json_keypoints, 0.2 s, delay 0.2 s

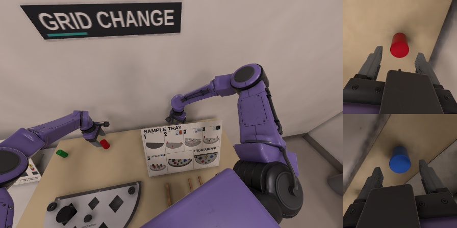R 516 -296 93, 0 0 -100, -86 -51 0, 74. L 636 183 93, 0 0 -100, 92 -39 0, 68. Base. Camera 119 -37 734, 58 -31 -75, -47 -88 0
{"right": {"points": [515.3, -295.6, 212.6, 556.2, -271.5, 92.7, 475.0, -319.6, 92.4]}, "left": {"points": [635.5, 183.1, 213.0, 676.2, 165.7, 93.2, 595.7, 200.0, 92.8]}, "base": [0.0, 0.0, 0.000]}

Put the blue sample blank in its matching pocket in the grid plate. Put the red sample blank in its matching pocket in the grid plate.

{"right": {"points": [515.4, -295.6, 204.5, 556.4, -271.6, 84.6, 475.2, -319.6, 84.4]}, "left": {"points": [635.4, 184.4, 204.8, 676.3, 167.1, 85.0, 595.7, 201.3, 84.5]}}
